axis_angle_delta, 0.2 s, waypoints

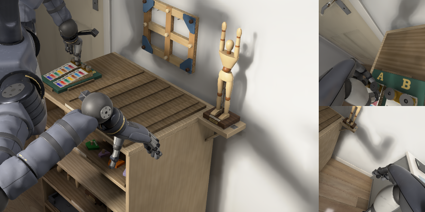R 341 -360 257, 0 0 -100, 94 34 0, 96, tips 15 -12 123, 21 106 124, 4 106 125, -13 107 122, -28 104 102. L 286 581 75, 0 0 -100, -23 -97 0, 8, tips 15 -29 124, 16 -62 125, 6 -43 74, -10 -40 66, -21 -39 59. Base. Camera 126 -1454 1109, 21 82 -53, 97 -23 4

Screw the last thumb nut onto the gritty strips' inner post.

right position: 0.0 0.0 0.0
left position: 0.0 0.0 0.0; rotation: 0.00 0.00 -1.00 2.0; gripper: 0.0; thumb: 0.1 -1.4 -0.4; index: 0.2 1.3 -0.4; middle: 0.0 0.0 -0.3; ring: 0.0 0.0 -0.3; little: 0.0 0.0 -0.2
base: 0.0 0.0 0.0
